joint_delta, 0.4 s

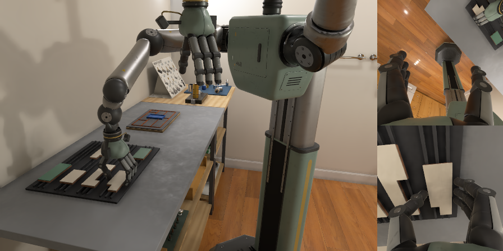R joints 92 3 -126 62 -59 19 11, 611 -53 31, -3 1 -100, -79 61 3, 54, tips 0 -36 145, 23 36 147, 0 36 147, -23 36 147. L joints 156 33 -129 115 -72 48 -109, 443 202 423, 0 0 -100, 0 -100 0, 126, tips 0 76 145, 23 -74 147, 0 -74 147, -23 -74 147. Torso joints 819. Base. Camera 742 821 537, -39 -85 -35, -91 41 0

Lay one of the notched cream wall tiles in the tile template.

R500504503505499495500478t500507500i500493500m500493500r500493500 B500500500
